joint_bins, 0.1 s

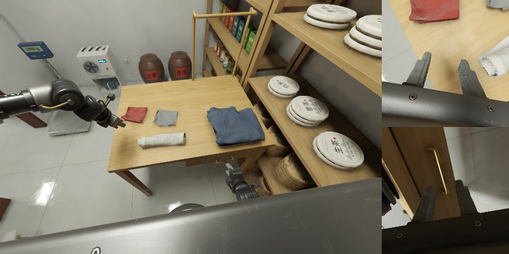R joints -31 15 -21 112 21 -28 98, 347 -250 751, 79 0 -62, -62 0 -79, 33. L joints 88 42 -108 99 -54 -21 103, 602 284 943, 40 -7 -91, -60 -77 -20, 46. Torso joints 818. Base. Head -9 54. Camera 122 -11 1504, 58 -9 -81, -15 -99 0

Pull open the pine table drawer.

129 128 128 126 128 131 128 75 128 128 128 128 128 128 128 106 128 128 128 128 128 128
